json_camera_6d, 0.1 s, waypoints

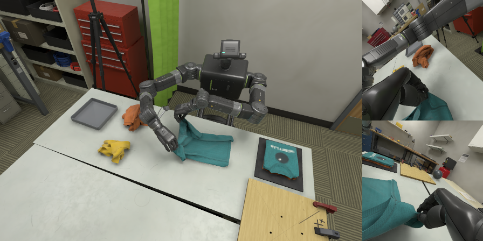R -31 138 1118, 34 71 62, 60 35 -72, 0, tips 15 37 124, 21 51 126, 3 49 126, -13 47 121, -28 50 110. L -2 -15 1248, -8 67 74, 96 24 -11, 0, tips 14 -39 125, 22 -50 125, 4 -50 125, -13 -47 121, -28 -49 109. Base. Camera 1026, 2 -68 -73
{"right": {"position": [-0.031, 0.138, 1.118], "rotation": [0.727, -0.614, 0.308, 0.598, 0.345, -0.724], "gripper": 0.000, "thumb": [0.015, 0.037, 0.124], "index": [0.021, 0.051, 0.126], "middle": [0.003, 0.049, 0.126], "ring": [-0.013, 0.047, 0.121], "little": [-0.028, 0.050, 0.110]}, "left": {"position": [-0.002, -0.015, 1.248], "rotation": [0.251, -0.703, 0.666, 0.965, 0.237, -0.114], "gripper": 0.000, "thumb": [0.014, -0.039, 0.125], "index": [0.022, -0.050, 0.125], "middle": [0.004, -0.050, 0.125], "ring": [-0.013, -0.047, 0.121], "little": [-0.028, -0.049, 0.109]}, "base": [0.000, 0.000, 0.000]}

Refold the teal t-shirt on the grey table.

{"right": {"position": [-0.059, 0.149, 1.138], "rotation": [0.719, -0.632, 0.289, 0.586, 0.328, -0.741], "gripper": 0.000, "thumb": [0.019, 0.069, 0.109], "index": [0.019, 0.031, 0.116], "middle": [0.005, 0.040, 0.121], "ring": [-0.013, 0.048, 0.121], "little": [-0.027, 0.049, 0.110]}, "left": {"position": [-0.032, -0.003, 1.273], "rotation": [0.248, -0.703, 0.667, 0.962, 0.261, -0.082], "gripper": 0.000, "thumb": [0.019, -0.072, 0.108], "index": [0.018, -0.031, 0.117], "middle": [0.005, -0.041, 0.120], "ring": [-0.013, -0.047, 0.121], "little": [-0.028, -0.049, 0.109]}, "base": [0.000, 0.000, 0.000]}
